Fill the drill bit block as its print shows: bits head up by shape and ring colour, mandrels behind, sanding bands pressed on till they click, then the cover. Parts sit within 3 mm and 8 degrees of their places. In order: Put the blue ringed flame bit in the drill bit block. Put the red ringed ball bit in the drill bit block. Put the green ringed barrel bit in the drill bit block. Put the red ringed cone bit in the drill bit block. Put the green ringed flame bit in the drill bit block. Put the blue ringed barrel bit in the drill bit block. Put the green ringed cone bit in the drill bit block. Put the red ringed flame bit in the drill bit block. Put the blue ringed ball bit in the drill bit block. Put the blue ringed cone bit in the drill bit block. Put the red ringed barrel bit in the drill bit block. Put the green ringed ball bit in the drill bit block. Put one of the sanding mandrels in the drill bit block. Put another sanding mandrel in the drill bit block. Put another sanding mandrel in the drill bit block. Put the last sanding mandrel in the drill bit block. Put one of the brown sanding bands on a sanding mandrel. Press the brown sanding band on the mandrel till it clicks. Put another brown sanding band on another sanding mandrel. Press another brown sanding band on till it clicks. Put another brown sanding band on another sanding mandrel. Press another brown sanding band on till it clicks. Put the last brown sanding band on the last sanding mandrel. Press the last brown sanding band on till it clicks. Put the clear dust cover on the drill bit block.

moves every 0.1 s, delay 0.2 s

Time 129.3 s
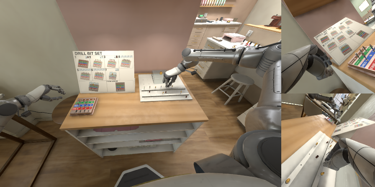C545 R552618387493600500400493494000t517540635i518555635m507547575r489544566e620537323 L371611355521582553470557424015t516465634i524434636m506434635r489433631e360604225 E486545

R499475498i501497499m500500499r500500499e499488499
R494469497e498486499
R478472492500502500500e496485500
R462479487500505500500e493487503
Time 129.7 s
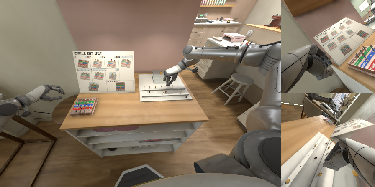C545 R551611387493600500400493494000t517539635i519554635m507547574r489545566e621533321 L371611355521582553470557424015t516465634i524434636m506434635r489433631e360605225 E486545

R451488484500507500500e489488507
R446495482500508501500e485489510
R445499482500509501500i499499500e480488513
R446500482500509501500e476484514
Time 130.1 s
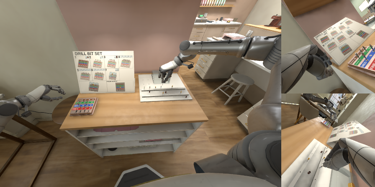C545 R536604383494600500400494501000t517539635i519554635m507547574r489544565e617527323 L371612355521582553470557424015t516465634i524434636m506434635r489433631e360605225 E486545

R446499482500509500500
R446499482501510500500
R449499483501510501500
R453499483501509501500
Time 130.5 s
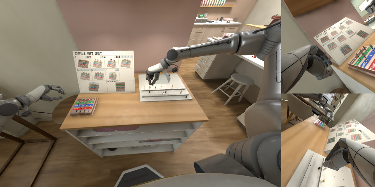C545 R513604376494600500401494514000t517540635i518555636m507547574r489544565e605518329 L371611355521582553470557424015t516465634i524434636m506434635r489433631e360604225 E486545

R453500483500509501500e470499516
R449500481500509501500e480525520
R448501482501510501500
R447500484501511501500
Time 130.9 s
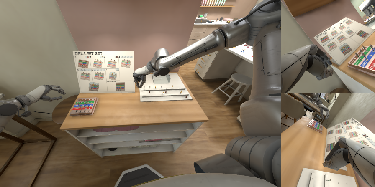C545 R493604369494600501404494527000t517540635i518555636m507547574r489544565e593516335 L372612355521582554470557424015t516465634i524434636m506434635r489433631e361605225 E486545

R446499484501511501500
R446499483501511501500
R446499482501511501500e451519516
R446499482500510501500e445513512
